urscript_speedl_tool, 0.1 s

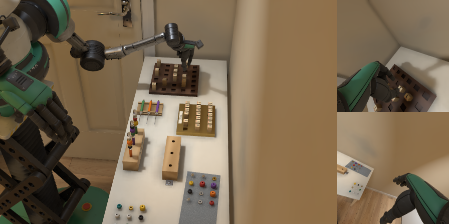R -256 557 591, -1 100 0, 95 1 -31, 96, tips 15 -12 123, 21 106 124, 4 106 125, -13 107 122, -28 104 102. L 72 941 1350, 0 100 -1, -45 -1 -89, 12, tips 15 -28 124, 15 -66 125, 6 -43 74, -10 -40 66, -22 -39 59. Base. Camera 1036, 0 66 75, 100 0 0

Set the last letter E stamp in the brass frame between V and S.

speedl(in_tool([0.000, 0.000, 0.000, 0.00, 0.00, 0.00]), a=5) # right
rq_move(0) # right
set_thumb([0.000, 0.000, 0.000]) # right
set_index([0.000, 0.000, 0.000]) # right
set_middle([0.000, 0.000, 0.000]) # right
set_ring([0.000, 0.000, 0.000]) # right
set_little([0.000, 0.000, 0.000]) # right
speedl(in_tool([-0.068, -0.225, 0.024, 0.01, -0.01, -0.85]), a=5) # left
rq_move(223) # left
set_thumb([0.000, 0.000, 0.000]) # left
set_index([0.000, 0.000, 0.000]) # left
set_middle([0.000, 0.000, 0.000]) # left
set_ring([0.000, 0.000, 0.000]) # left
set_little([0.000, 0.000, 0.000]) # left
set_base([0.000, 0.000, 0.00])
